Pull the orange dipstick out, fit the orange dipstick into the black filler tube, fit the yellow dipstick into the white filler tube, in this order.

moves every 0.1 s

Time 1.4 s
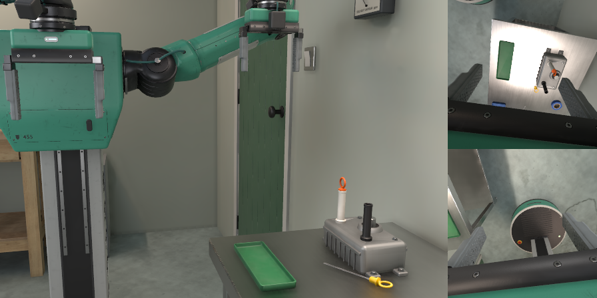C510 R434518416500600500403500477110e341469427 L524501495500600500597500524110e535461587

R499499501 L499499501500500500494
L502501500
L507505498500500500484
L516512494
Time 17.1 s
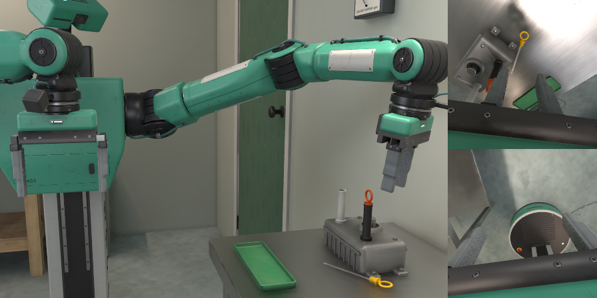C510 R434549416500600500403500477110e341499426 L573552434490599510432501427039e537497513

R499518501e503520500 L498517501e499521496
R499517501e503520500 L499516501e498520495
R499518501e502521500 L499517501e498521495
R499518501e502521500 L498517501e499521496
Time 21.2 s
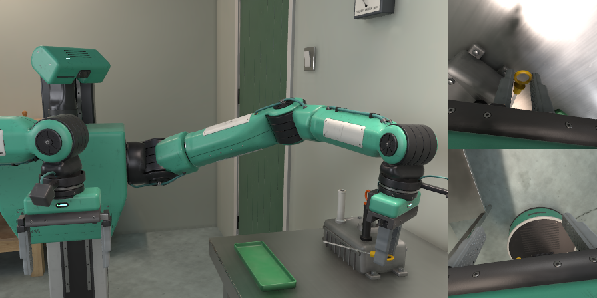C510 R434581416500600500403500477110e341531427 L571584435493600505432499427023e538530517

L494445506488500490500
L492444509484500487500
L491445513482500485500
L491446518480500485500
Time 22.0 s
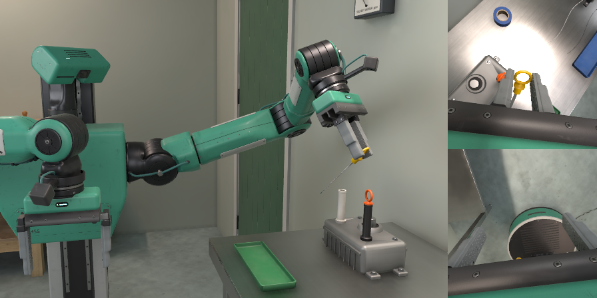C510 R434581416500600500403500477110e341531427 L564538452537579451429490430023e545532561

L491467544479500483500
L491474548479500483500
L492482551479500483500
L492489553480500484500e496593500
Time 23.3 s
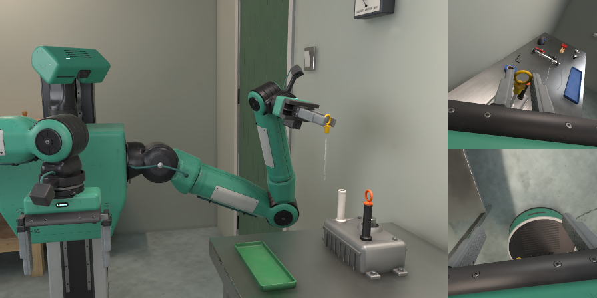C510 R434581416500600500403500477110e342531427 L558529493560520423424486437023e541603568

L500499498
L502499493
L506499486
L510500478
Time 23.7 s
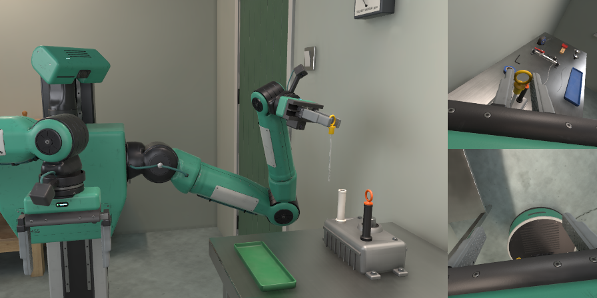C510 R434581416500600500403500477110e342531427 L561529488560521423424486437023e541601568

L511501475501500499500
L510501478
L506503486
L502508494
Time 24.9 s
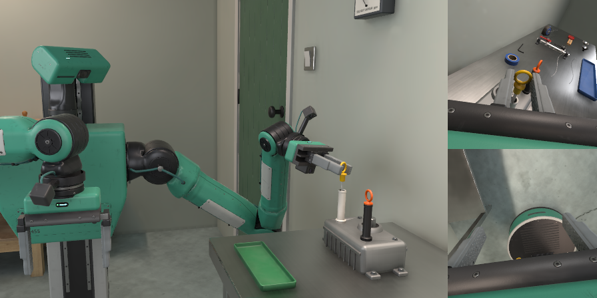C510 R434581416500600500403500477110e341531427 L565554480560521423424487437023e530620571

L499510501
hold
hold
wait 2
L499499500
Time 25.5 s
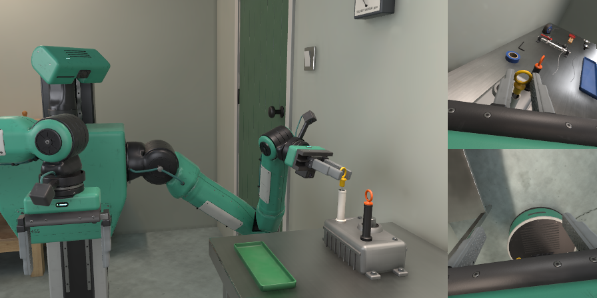C510 R434581416500600500403500477110e342531427 L565557480560521423424487437023e528623572

L499501500
L499503500
L499504500
L499504500
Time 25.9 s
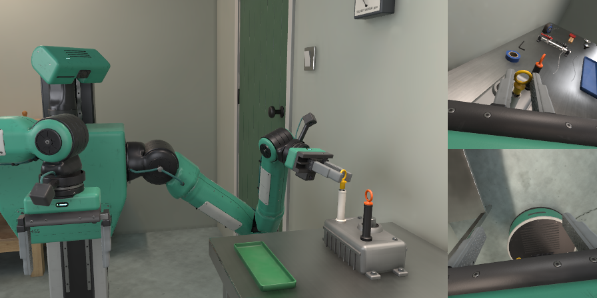C510 R434581416500600500403500477110e342531427 L565558479560521423424487437023e527624572

L499504500
L498505501
L498505501
L499504500
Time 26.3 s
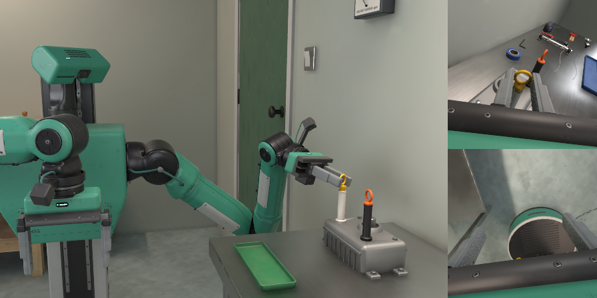C510 R434581416500600500403500477110e342531427 L565561479560521423424487437023e525626573

L499504500
L499505500
L499505500
L500506499e496506498
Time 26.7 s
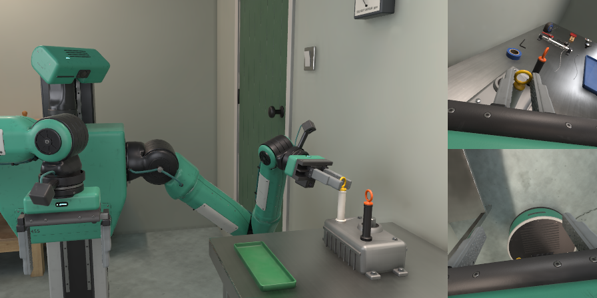C510 R434581416500600500403500477110e342531427 L565562479561520423424487437023e523627573

L500509499
L500511498
L500500500501500501500
hold
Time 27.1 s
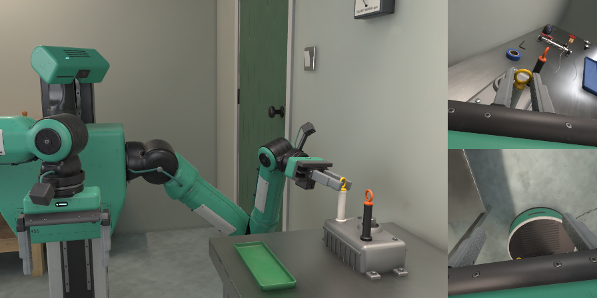C510 R434581416500600500403500477110e342531427 L565563479561519423424487437023e523629573

L499498500
hold
hold
hold
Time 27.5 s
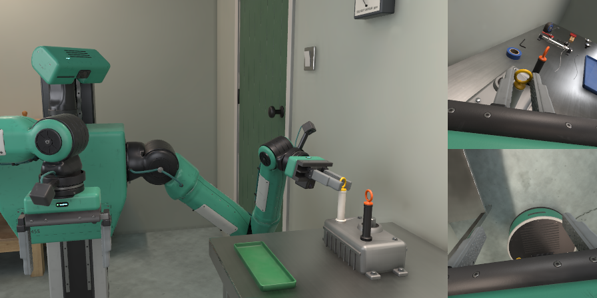C510 R434581416500600500403500477110e342531427 L565563479561520423424487437023e523628573

L499498500501500501500
L499497500
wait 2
L499498501
hold
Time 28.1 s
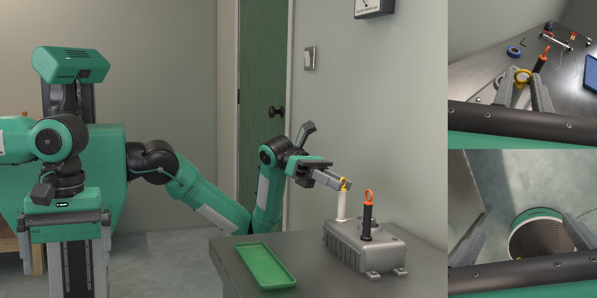C510 R434581416500600500403500477110e342531427 L565563479560521423424487437023e524627573

hold
hold
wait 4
L499499501500499500519
hold
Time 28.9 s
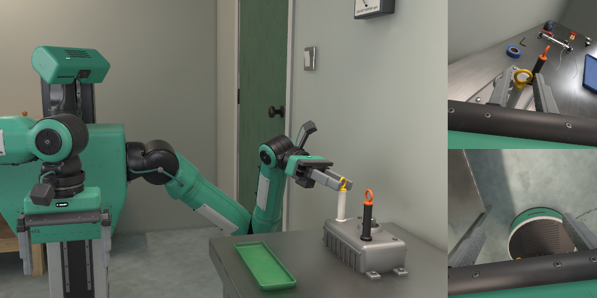C510 R434581416500600500403500477110e342531427 L565563479560521423424487437031e524627573

hold
hold
L498498501
L496495503
L494491506500501499503
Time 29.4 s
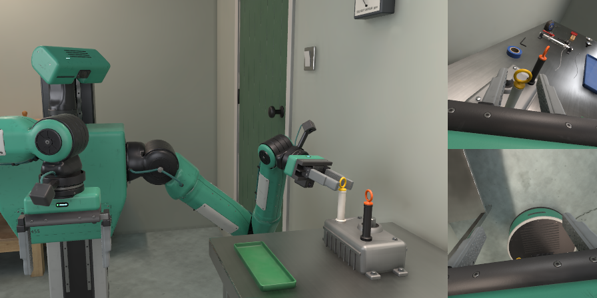C510 R434581416500600500403500477110e342531427 L565562480560521423424487436042e524627573

L490486512
L487482516500500500506
L487475517
L488469516500500500509
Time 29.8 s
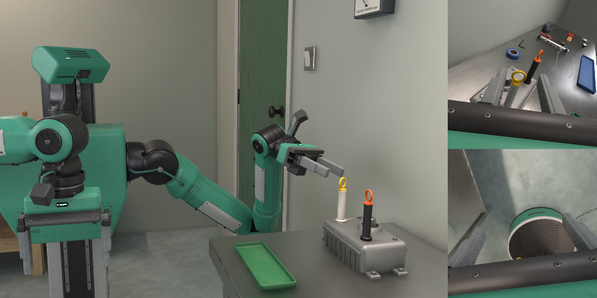C510 R434581416500600500403500477110e342531427 L560555486560521423424487437048e527623573

L489468513
L490472511
L493480508
L496487505
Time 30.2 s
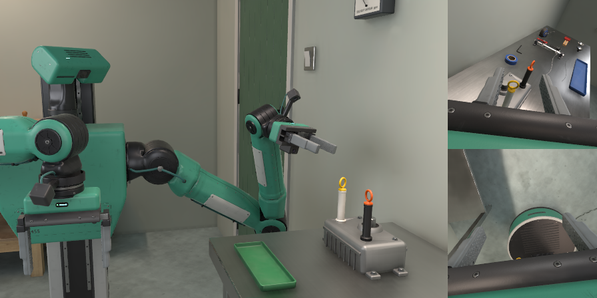C510 R434581416500600500403500477110e342531427 L556543490560521423424487437051e534614572

L498494503
hold
hold
hold
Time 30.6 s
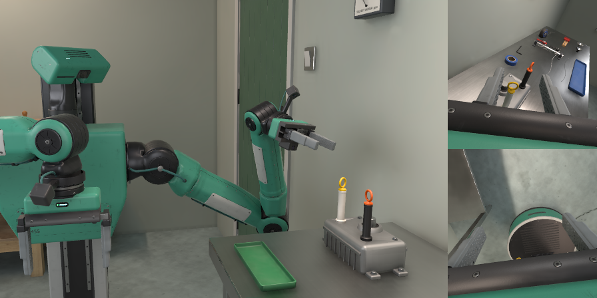C510 R434581416500600500403500477110e342531427 L556542491560521423423487437051e534613572

hold
hold
hold
hold
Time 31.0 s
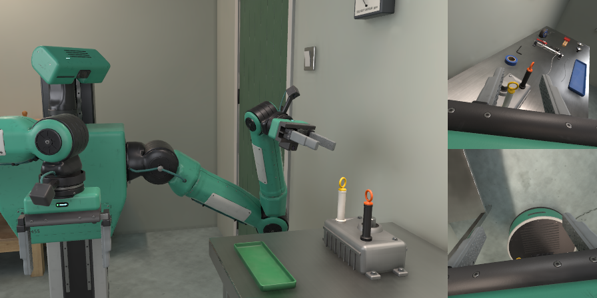C510 R434581416500600500403500477110e342531427 L556542491560521423423487437051e534613572

hold
hold
hold
hold
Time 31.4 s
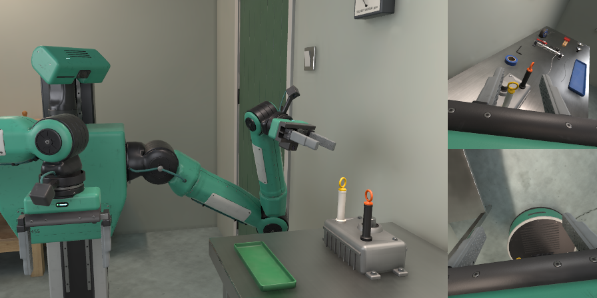C510 R434581416500600500403500477110e342531427 L556542491560521423423487437051e534613572

done
